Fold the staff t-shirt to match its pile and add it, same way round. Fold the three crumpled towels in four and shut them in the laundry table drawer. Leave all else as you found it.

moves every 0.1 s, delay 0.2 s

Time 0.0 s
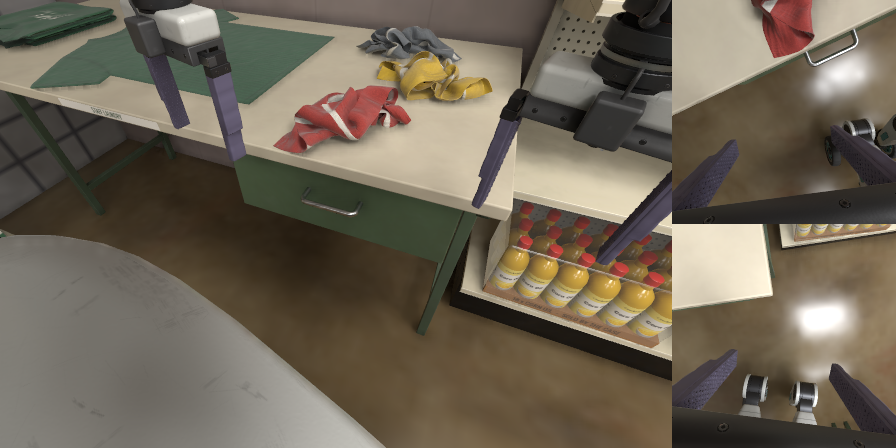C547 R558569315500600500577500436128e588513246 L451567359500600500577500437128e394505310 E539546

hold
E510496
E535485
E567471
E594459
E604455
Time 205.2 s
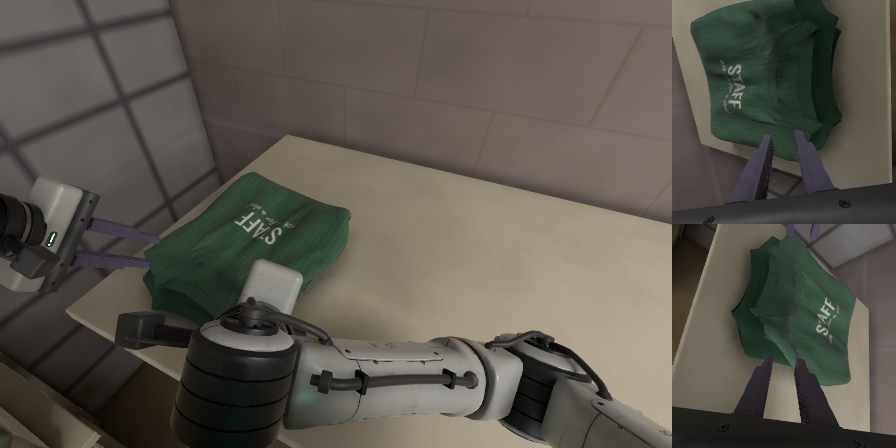C542 R477595316487572568534439571030e552578288 L423596342527579556466562429030e385588248 E500542

R513492496497500501500e513483510 L507491499
R519487494497500501500e519472515 L509487498498500501500
R524484491497500501500e522468514 L511484497497500501500
R517489493e515480508 L508489498
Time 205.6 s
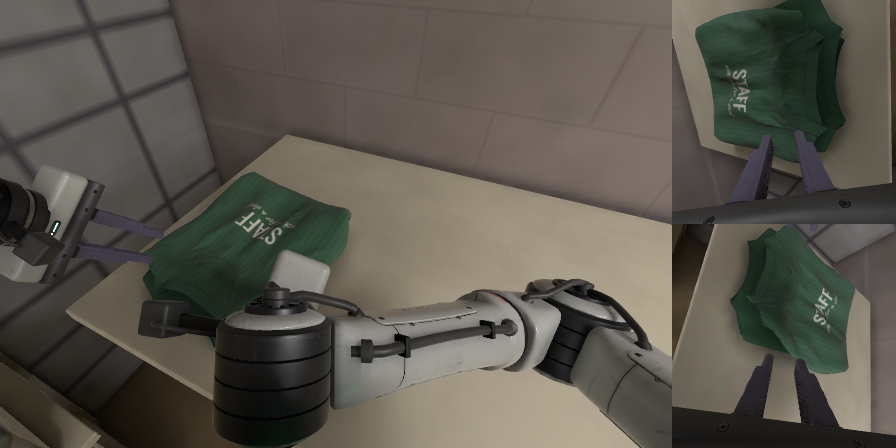C542 R484591314486574566535441573030e559569294 L427592342526581554465559427030e386586253 E500542

R506497498e505493502 L503496499499501500500
hold
L500500500500500500500
R500500500 L500500500
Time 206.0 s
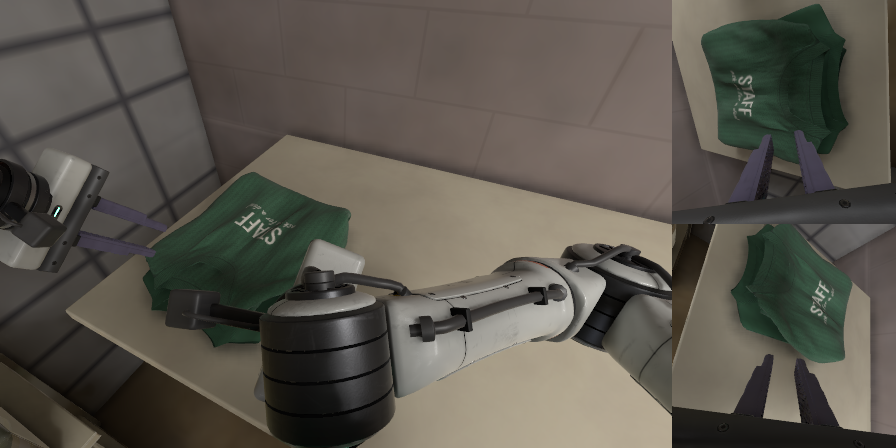C542 R488589312486575565536443574030e563564296 L429589341525582552464557426030e386584256 E500542

R502500500500500499520 L501501501500499500540
R512499501499494496500e518484504 L504502505499495496540
R523499502499488492500e536470506 L509504510497491492540
R529498502499486490500e541464503 L511504512497489491540
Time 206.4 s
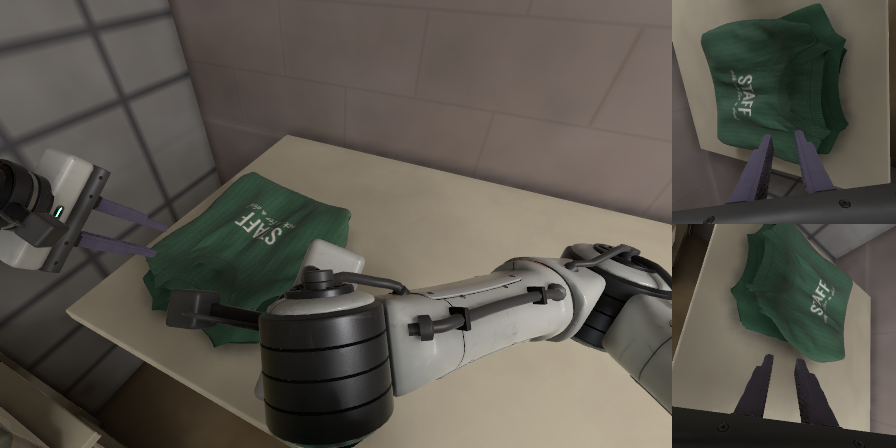C542 R491589312486576564532442575038e566561296 L430589342526582552468558425030e387585257 E500542

R529498501498486490500e543463499 L511504511497489492540
R529499501498486490500e540474493 L510504511497489492540
R529499502498486490500e538484489 L511504511497489491540
R529499502498486490500 L511504511498488491530
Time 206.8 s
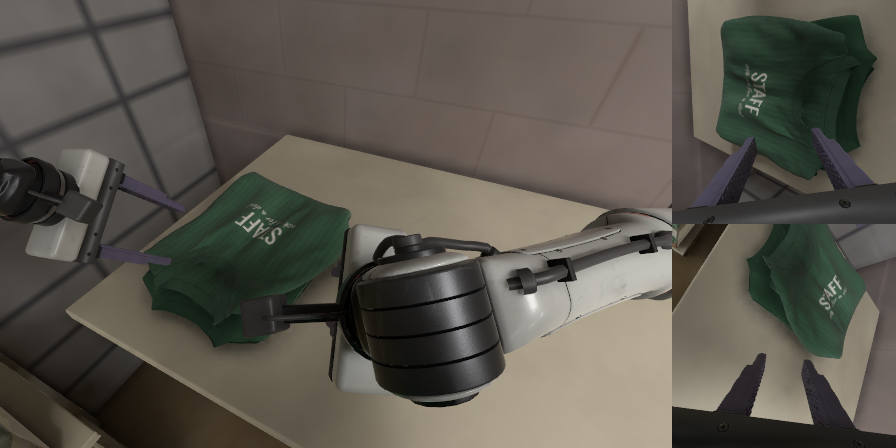C542 R503588313484579559506441580050e584547296 L434591347528581552489557418098e393587261 E500542

R529498502499487490500 L511505511498488491500
R529498501499487490500 L511504511497489491500
R530499502498486490500 L510504512497489492500
R530499502498486490500 L510504512497489492500
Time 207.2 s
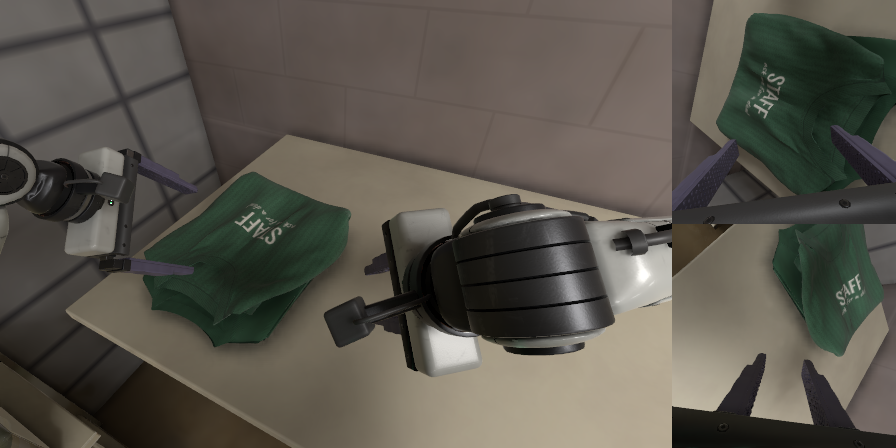C542 R514587313484582555483443580050e596543291 L439593351529579554509554416128e397590263 E500542

R529499501499486490500 L511504511497489491500
R529498502499486490500 L510504511497489491500
R530498502499486490500 L510505511497489491500
R530499502499486490500 L511504511498489492500
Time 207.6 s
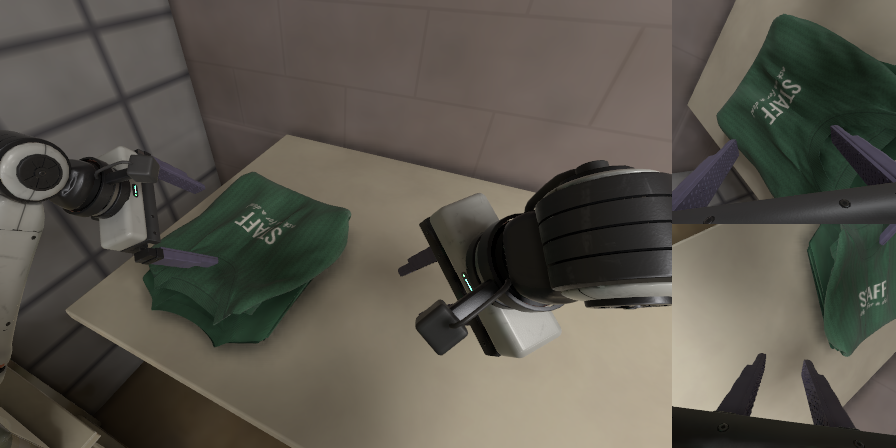C542 R529587314486586549455451574050e613539279 L444595357531578555533546417128e405592267 E500542

R530499502499486490500 L510504511498489492500
R529498502499486490500 L510504511497488491500e519505505
R529498502499486490500 L510504512497488491500
R530499502499486490500 L510504512497489491500
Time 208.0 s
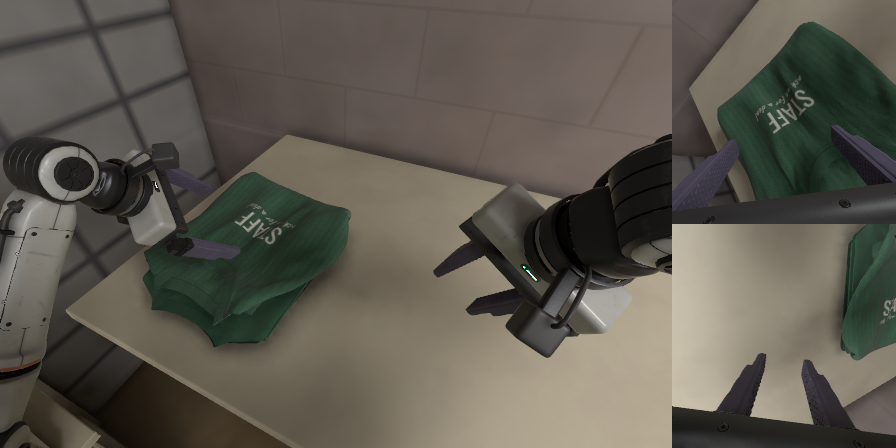C542 R542586315489589545433460563050e622537268 L448597362531576557552536423128e412595268 E500542

R530499502499486490500 L510504511497489492500
R530498502499486490500 L510504511497489492500
R530498502498486489500 L510504511498489491500
R530498502498486489500 L510504511498489491500
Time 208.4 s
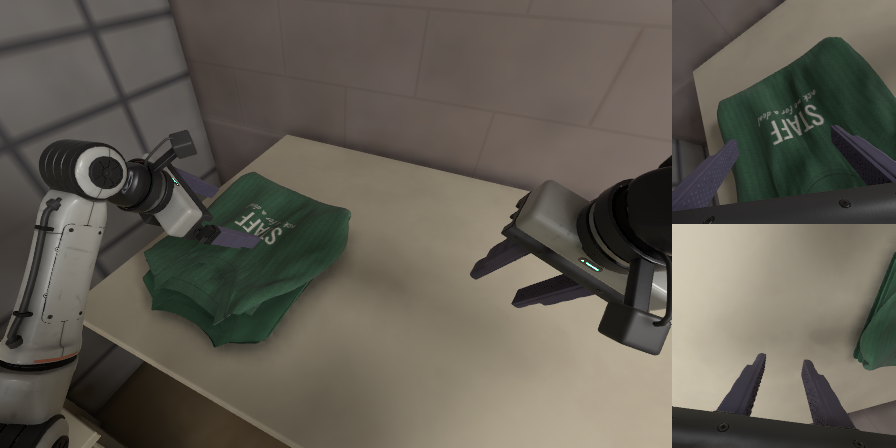C542 R556585316493591541416472547050e628536258 L453599367531575559569525432128e419596271 E500542

R530498502499486490500 L510505511497489491500
R531498502499486490500 L510504512497489492500
R531498502499486490500 L510504512497489492500
R530498503499486490500 L511505511497489491500
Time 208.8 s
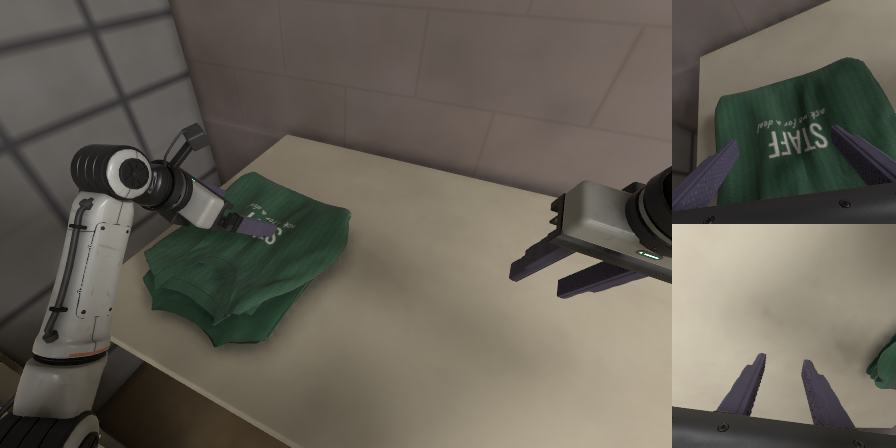C542 R569584316499592538405487528050e632536250 L457601372531573561582512444128e426596272 E500542

R529498503499488490500 L510505510498489492500
R524499501 L505509506499493495500
R519500500500500498500 L501514502
R517500500500503499500 L500515500
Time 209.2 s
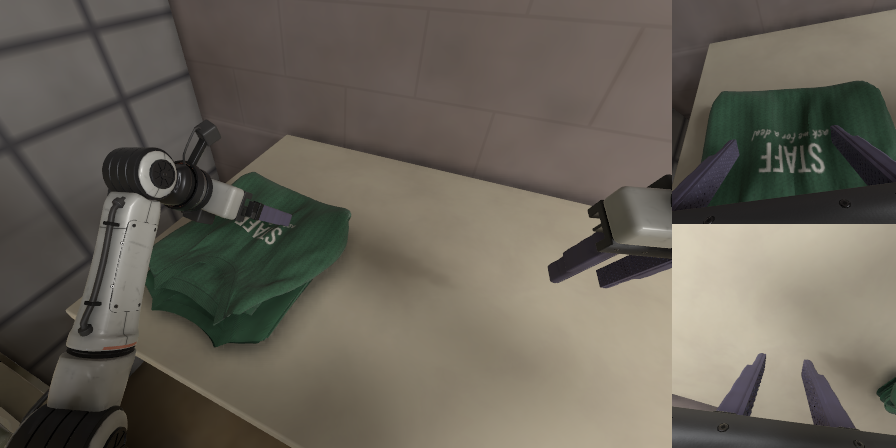C542 R580584317504593537401499512050e633536245 L461603376530572563590501456128e431597273 E500542

R517500501500504500500 L500516500
R517500501500504500500 L500516500
R515500500500504500500 L500515500
R509500500 L500509500
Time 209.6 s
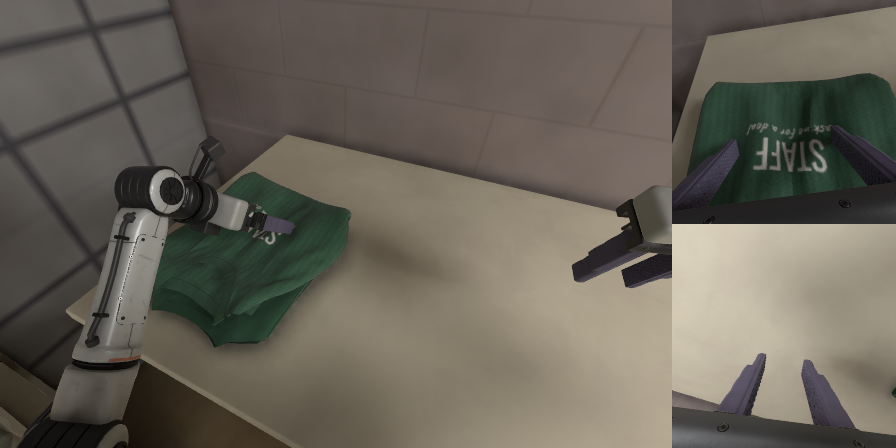C542 R589584317506593537401500517050e635536239 L461610376530572563590500456128e432599269 E500542

hold
hold
hold
hold
hold
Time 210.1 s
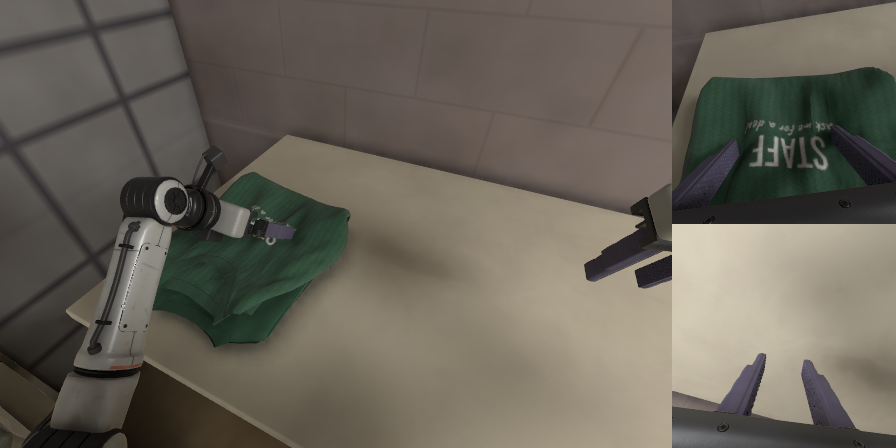C542 R591584317507593536402500519050e635536237 L461612376530571563590500456128e432600268 E500542

hold
L500503500
L500504500
hold
L499504500
L499505500
hold
hold
L500505500
hold
L500506500
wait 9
L500506501
L500506504
L501506506498500500500
